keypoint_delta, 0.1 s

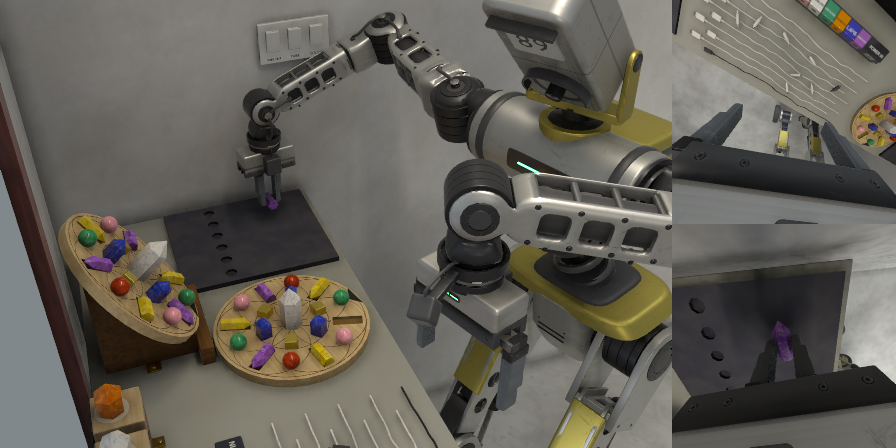R -170 871 1397, -1 100 1, 89 0 45, 22. L 118 597 609, 0 100 0, -60 0 80, 110. Base. Camera 1728, -2 56 83, 100 3 0

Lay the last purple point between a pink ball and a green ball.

R511486473521500512485500488 L500501500
